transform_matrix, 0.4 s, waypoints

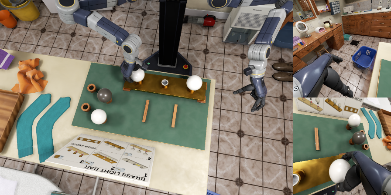R 407 -147 991, -29 31 -91, 63 -66 -42, 73, tips 7 4 124, 25 91 125, 7 92 125, -10 43 56, -22 42 51. L 504 395 1017, 31 -29 -91, -67 -74 0, 96, tips 15 11 124, 24 -102 126, 6 -104 125, -10 -40 66, -21 -39 60. Base. Camera 841 16 1895, -32 -10 -94, -13 99 -6
right matrix: 0.725 0.627 -0.286 0.407 0.689 -0.655 0.310 -0.147 0.007 -0.421 -0.907 0.991; gripper: 0.073; thumb: 0.007 0.004 0.124; index: 0.025 0.091 0.125; middle: 0.007 0.092 0.125; ring: -0.010 0.043 0.056; little: -0.022 0.042 0.051
left matrix: 0.674 -0.669 0.313 0.504 -0.604 -0.743 -0.287 0.395 0.424 0.004 -0.906 1.017; gripper: 0.096; thumb: 0.015 0.011 0.124; index: 0.024 -0.102 0.126; middle: 0.006 -0.104 0.125; ring: -0.010 -0.040 0.066; little: -0.021 -0.039 0.060
base: 0.000 0.000 0.000

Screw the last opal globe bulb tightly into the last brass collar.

right matrix: 0.785 0.561 -0.264 0.409 0.620 -0.712 0.330 -0.147 -0.003 -0.422 -0.907 0.991; gripper: 0.059; thumb: 0.027 0.029 0.123; index: 0.022 0.080 0.125; middle: 0.005 0.081 0.124
left matrix: 0.674 -0.669 0.312 0.505 -0.605 -0.743 -0.287 0.396 0.424 0.005 -0.906 1.017; index: 0.024 -0.103 0.125; little: -0.021 -0.039 0.059
